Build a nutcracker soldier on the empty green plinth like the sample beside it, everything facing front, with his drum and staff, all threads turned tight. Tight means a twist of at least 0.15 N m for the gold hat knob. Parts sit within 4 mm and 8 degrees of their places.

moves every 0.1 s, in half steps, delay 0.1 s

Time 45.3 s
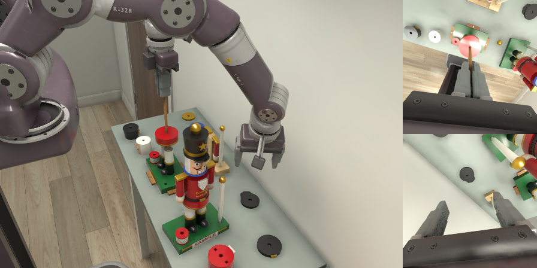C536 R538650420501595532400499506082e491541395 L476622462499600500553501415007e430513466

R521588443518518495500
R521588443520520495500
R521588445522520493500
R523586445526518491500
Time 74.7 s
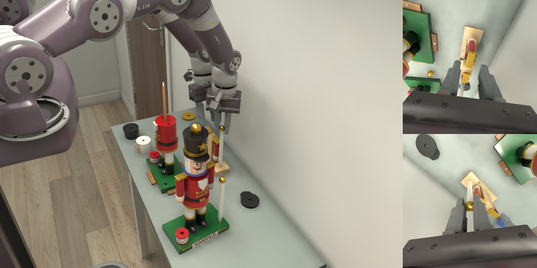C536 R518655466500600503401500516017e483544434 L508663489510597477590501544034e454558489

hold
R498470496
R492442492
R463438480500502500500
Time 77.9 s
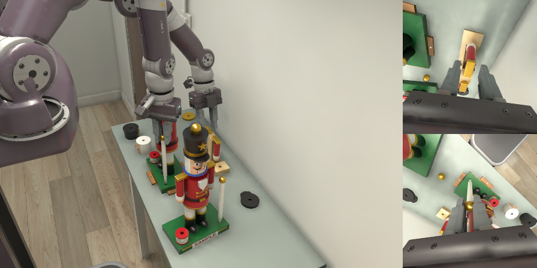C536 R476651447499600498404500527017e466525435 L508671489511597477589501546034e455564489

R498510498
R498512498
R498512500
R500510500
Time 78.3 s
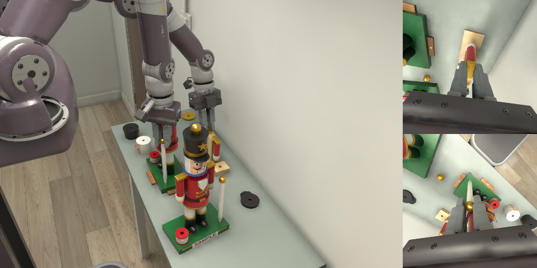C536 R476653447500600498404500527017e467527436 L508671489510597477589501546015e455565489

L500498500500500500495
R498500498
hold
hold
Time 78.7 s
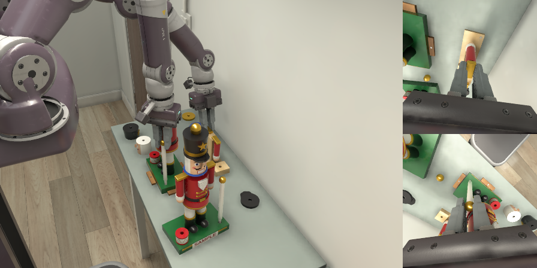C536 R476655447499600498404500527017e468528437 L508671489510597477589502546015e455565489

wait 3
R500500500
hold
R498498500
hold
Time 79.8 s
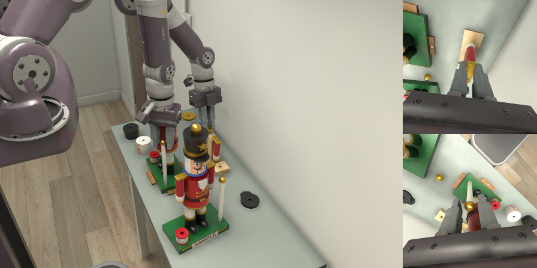C536 R476655447499600498404500527039e468529437 L508667489510597478589501546015e455563489

R498492498 L461414490514502507500
R498470498 L439418477516502509500
R500446496500504500500 L420428464512502507500
R512438493500524500500 L408438457
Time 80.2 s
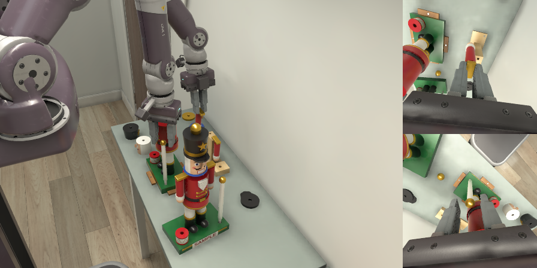C536 R476653447499600498404500527039e467526436 L501652487507599487589500546015e451543484

R530448490498548500500 L401444453500504502500
R547478488498566500500 L399448451496504500500
R559508485498576500495 L405454453492504498500
R565524485498578500500 L424476460488502497500
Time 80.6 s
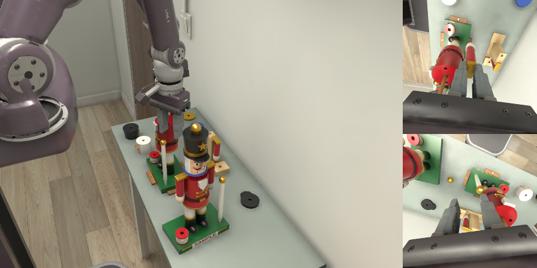C536 R484643445498600498420500561039e468519430 L479638477508599488590498544015e438525478

R566526489498578500500 L446498471488502497500
R564528499500578500500 L469504486
R561530511500580498500 L488502495
R555530527500578498500 L496500498500500500500
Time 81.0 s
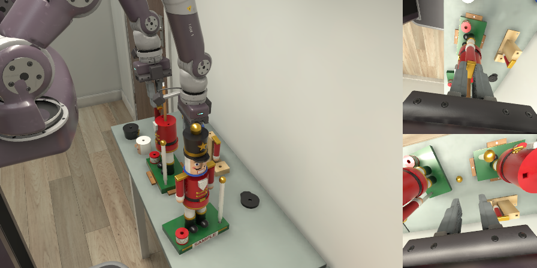C536 R497649444496600498467500594034e477526427 L470637472510598482590499543015e429520477

R548530540500578500500
R539528550500578500500
R533526556500578498500
R527524563502578498500
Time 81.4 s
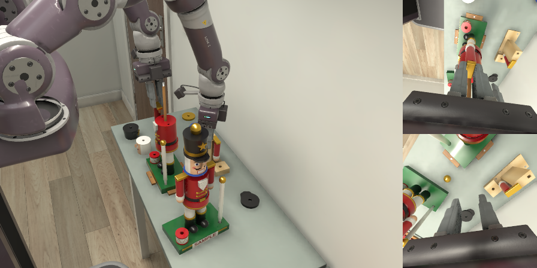C536 R508656453495600500524502597034e482537430 L470637472510598482590499543015e429520477

R521524565502578500500
R521522567502578500500
R519522565502576498500
R515520559502568498500
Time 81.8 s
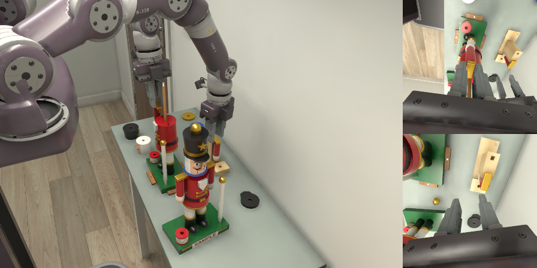C536 R513661467495600502573502568034e483548435 L470637472510598482590499543015e429520477

R510516548502556498500
R505508528502532498500
hold
hold
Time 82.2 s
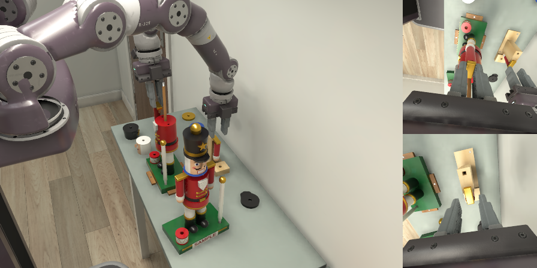C536 R515664475497600504592501540034e482556438 L470637472510598482590499543015e429520477

R498498498502500500500
hold
hold
L504506498502498500500
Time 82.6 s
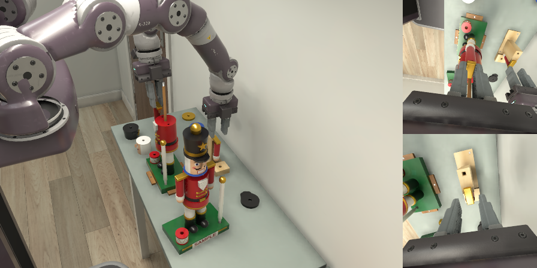C536 R515664475497600505592501540034e482556438 L470637472510598482590499543015e429520477

L510514495504496498500
L508512496
hold
L498498498500498500500
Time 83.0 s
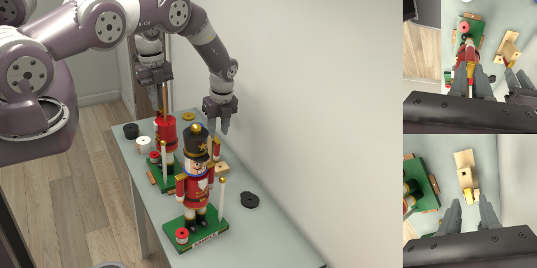C536 R515664475497600505592501540034e482556438 L472639472511598484589498545015e431522476

hold
hold
R498518498502498500500 L496498500
R496536496502496500500 L496500500
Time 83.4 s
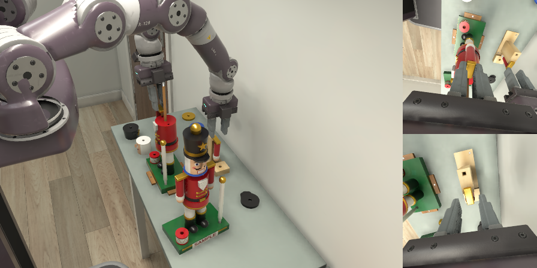C536 R515664475497600505592501540034e482556438 L472639472511598484589498545015e431522476

R496536496 L498504500
R498522498 L498508500
R498510500 L498510498
R498502498500500500477 L496514498
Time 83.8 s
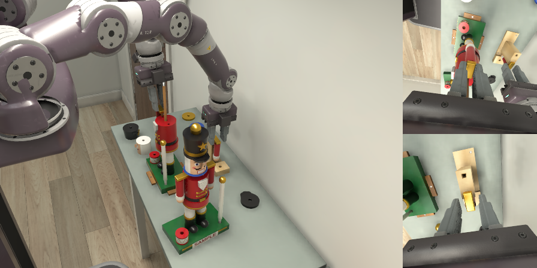C536 R515671475497600505591501542034e482562438 L471640472511598483589498545015e431523476

L496518498
L498518498
L498516496
hold
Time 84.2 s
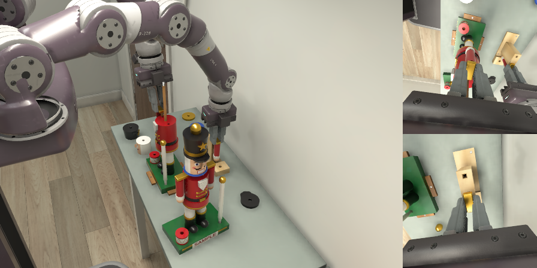C536 R515672475497600505591500542015e482563438 L471641472511598484589498545015e432524477

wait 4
R500500498
hold
hold
L500496494
L500482494
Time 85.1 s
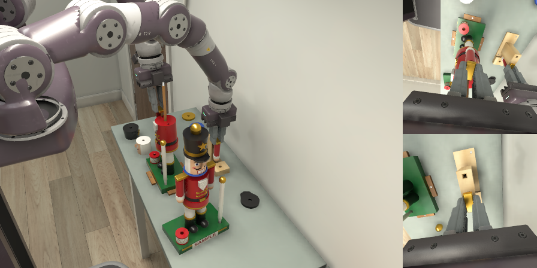C536 R515672475497600505591501542015e483563438 L471641472511598484589497545015e432524477

L500480496
hold
hold
R500500498500500498500
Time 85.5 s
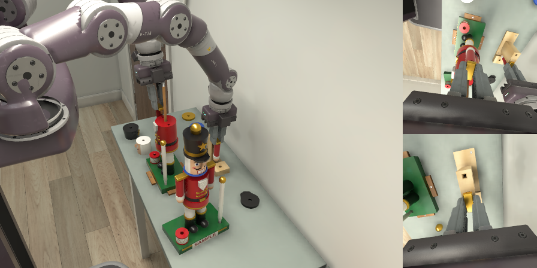C536 R515672475497600505591501542015e483563438 L471639472511598484589498545015e431522476

hold
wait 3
L500498498
L502498498
hold
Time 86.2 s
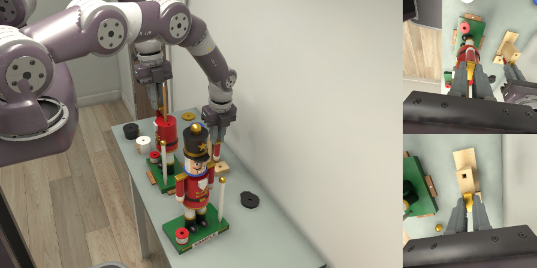C536 R515672475497600505591500542015e482562438 L471639472511598484589498545015e431522476

hold
hold
L502498498500500500509
L504498498
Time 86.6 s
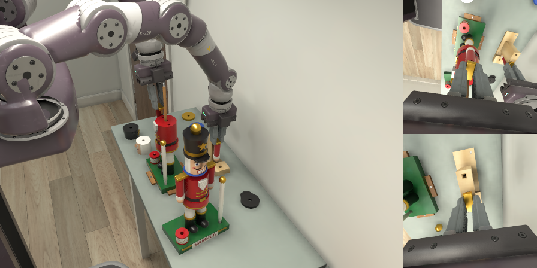C536 R515672475497600505591500542015e482562438 L471639472511598484589498545015e431522476

L504500498498500498500
L504500496
L502500494496500498500
L501500490494500500500
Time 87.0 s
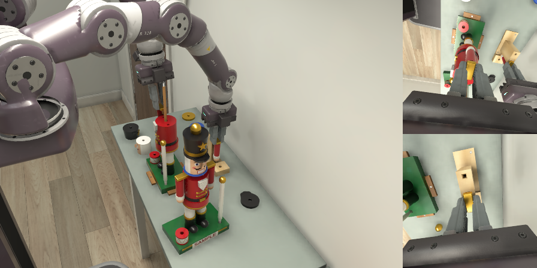C536 R515672475497600505591500542015e482562438 L472639472511598483589498545016e431522476

L501502488494500500500
L501502490494502500500
L502500492
hold
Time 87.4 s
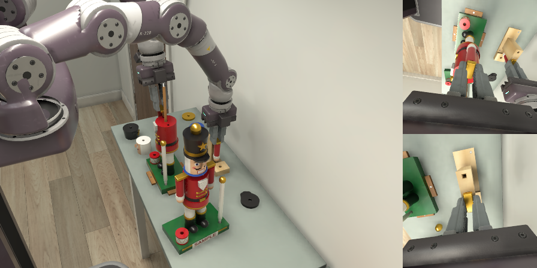C536 R515672475497600505591500542015e482562438 L473639471511597480589500545016e431523476

hold
hold
L498500498502500500504
L498500498504500502500
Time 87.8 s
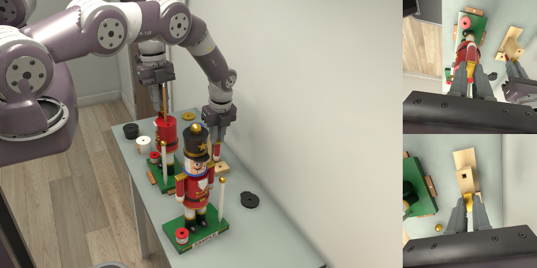C536 R515672475497600505591500542015e482562438 L473639470511597479589500545016e431523477

L500500496504500504500
L500500496504498504500
L498500498504500504500
L498502498
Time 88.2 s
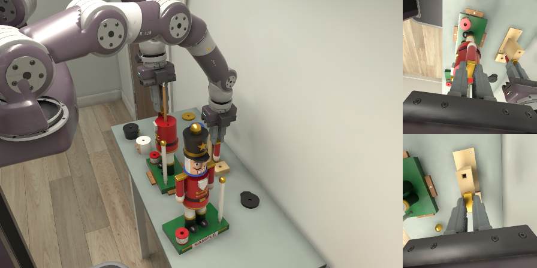C536 R515672475497600505591500542015e482562438 L473640470509598481589500545015e433523476

L500500498502500502500
hold
hold
hold
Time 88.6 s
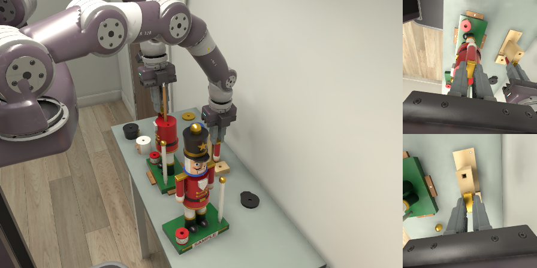C536 R515672475497600505591500542015e482562438 L473640470507598483589501545015e434523475

hold
L498500500500502500500
hold
L498506500500502498500
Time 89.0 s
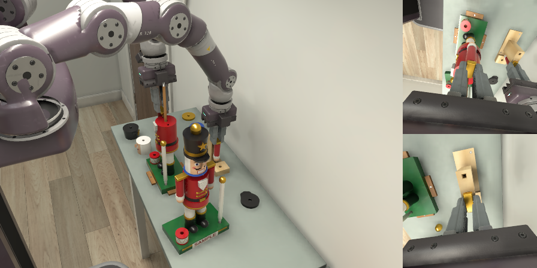C536 R515672475497600505591500542015e482562438 L473640470507598483590501544015e434523475

L498510500
L496512500
L496510498502500502500
hold
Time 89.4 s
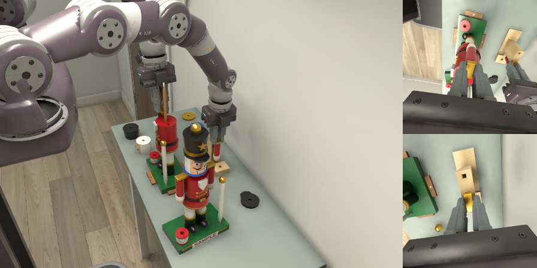C536 R515672475498600505591500542015e482562438 L473640470508598483590500544015e434523476

hold
L496504498
L496498498
L496496500504500500500
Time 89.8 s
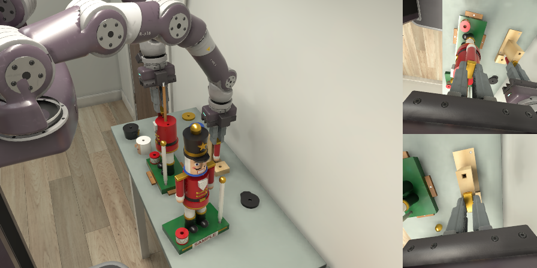C536 R515672475497600505591500542015e482563438 L473640470507598483590501544015e434523475

L498494500
L498496500504502500500
hold
hold
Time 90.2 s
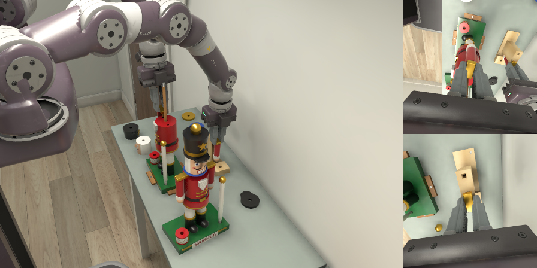C536 R515672475497600505591500542015e482562438 L473640471507599485590500543015e434522475

hold
hold
L498498498
hold
L498498500
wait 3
L498500496
hold
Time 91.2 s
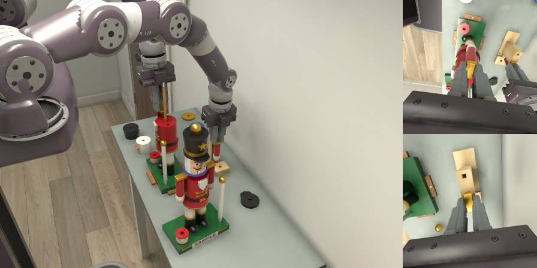C536 R515672475497600505591500542015e482562438 L472640471507599486590500543015e434522475

L500504496
L500508498
hold
hold
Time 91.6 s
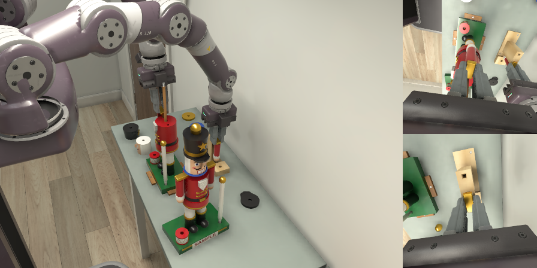C536 R515672475497600505591500542015e482562438 L473641471507599486590500543015e434523475

hold
L498502498
L498506498
L498510498
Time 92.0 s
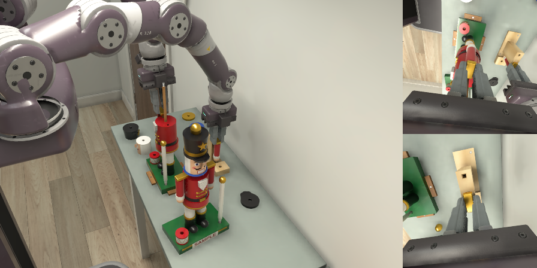C536 R515672475497600505591500542015e482562438 L472642471507599486590500543015e434523475

L500508498
L500504498
hold
hold
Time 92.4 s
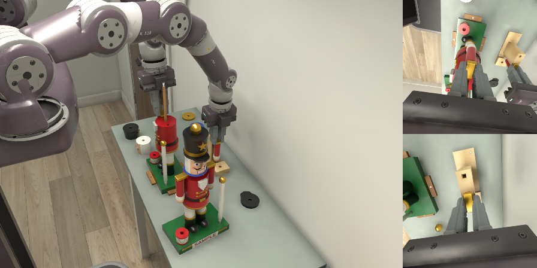C536 R515672475497600505591500542015e482562438 L472643471507599486590499543015e435525475

hold
L498498500500500500510
R500500496
hold
hold
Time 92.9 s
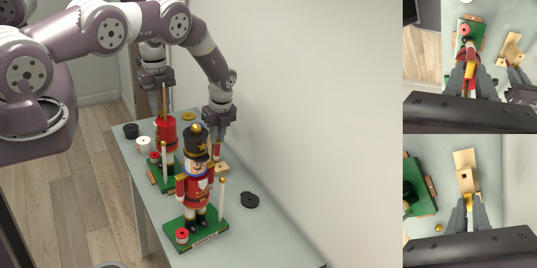C536 R515672475497600506591500542015e482562438 L472643471507599486590500543025e435525475

L500484498
L500456500
L507458520506510502500
L521494551516528507500
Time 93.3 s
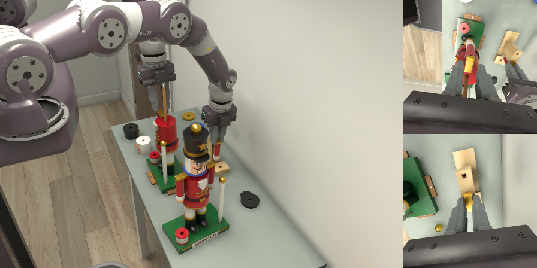C536 R515672475497600506591500542015e482562438 L473638471507599486591499542025e433522475

L534534576524542509540
L539558588530550508540
R502486496 L539568592534556504536
R502462494 L539570588536556500500
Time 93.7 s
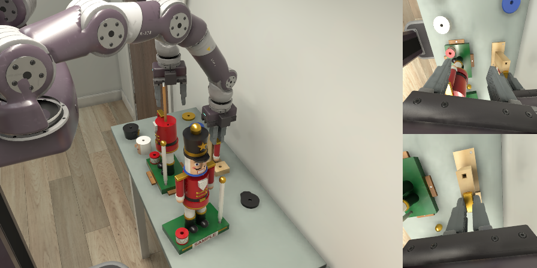C536 R515672475497600506591500542015e483562438 L479644485500600499599500517065e441528479

R497436490 L541570588536556496500
R493422488498500498500 L542568586536556494500
R485416485 L545568588536558490500
R477420481496498500500 L547568590535556486500
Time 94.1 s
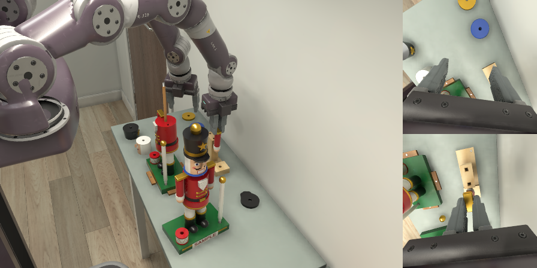C536 R515661473498600505591500542015e482551437 L488659505505597523597501476076e448544483

R465424476 L548572586533556482500
R452432470496500502500 L546576574531556478500
R438440463496500502500 L533574554523546481500
R424452456496498500500 L514566529513526489500
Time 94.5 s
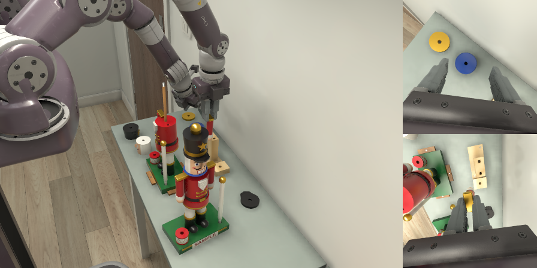C536 R507644468498600503591500542015e477534435 L498677524530588538577501436076e444567488

R413468450496498500500 L505546510
R411482448496500500500 L500522500
R422490454496500500500
R436494463496498502500
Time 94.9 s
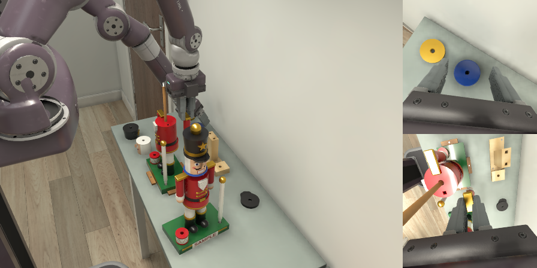C536 R490638458499600501590500543015e468520432 L500685527535585539572501431076e440580489

R459498476
R481500489
R494498496
hold
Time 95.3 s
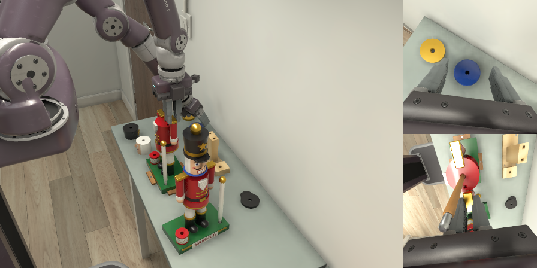C536 R483638454498600499590502544015e465517431 L500685527536585539572501431076e440581489

hold
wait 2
R496498500
L500496498
hold
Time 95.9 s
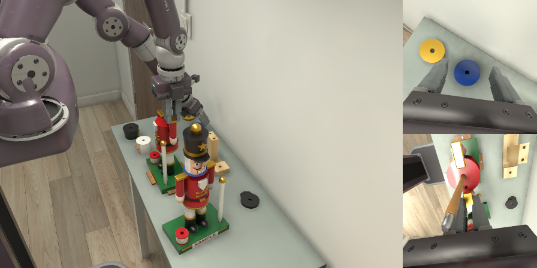C536 R482638454498600499590502544015e464517431 L500685527536585539572501431076e440581489

hold
hold
R496504498500502498500
R492510498502502496500
R492510498502500496500
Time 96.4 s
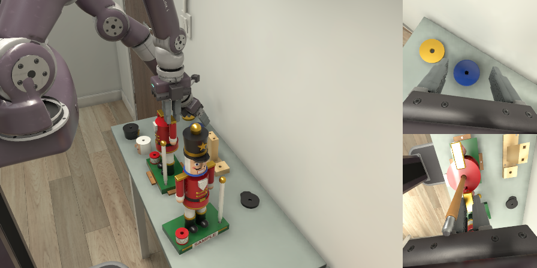C536 R482638454499600499590501543015e464517431 L500685527536585539572501431076e440580489

R494508498
R496504498
hold
hold
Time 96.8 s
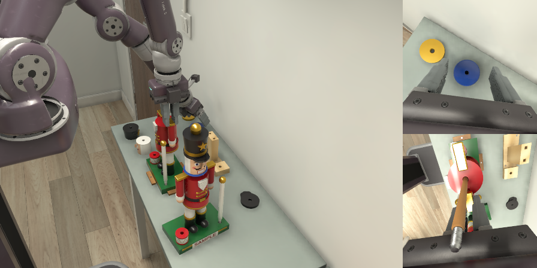C536 R481640454500600500590500543015e464518432 L500685527536585539572501431076e440580489

R498500498 L496516500500500498500
L494532502498500498500
R498504498e502502502 L494538500e506534506
R498508498e502504504 L498532500e510528505
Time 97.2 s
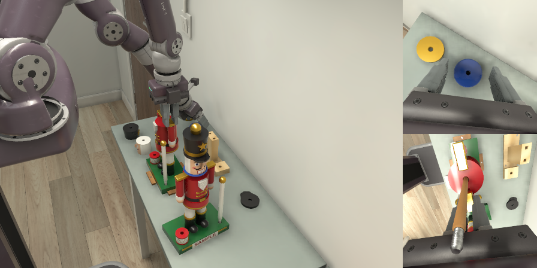C536 R481640454500600500590500543015e464518432 L499690527536585538572500431076e439584490

R498510498e502506506 L498522498e506522502
R498510498e504510508 L498512498e502514502
R498510498e506512508
R498510498e504512506
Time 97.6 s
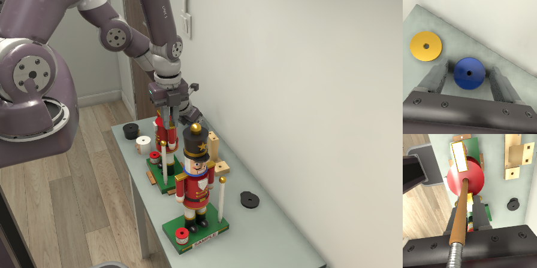C536 R481643454500600500590500543015e465520433 L499694527536585538572500431076e441588490

Re502508504
hold
R498500498
L500498498500500500477
hold
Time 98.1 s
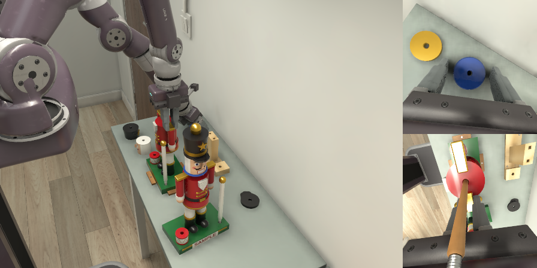C536 R481644454500600500590500543015e465521434 L499694527536585538572500431076e441588490

L498498498
hold
hold
hold
R498500498500500500510
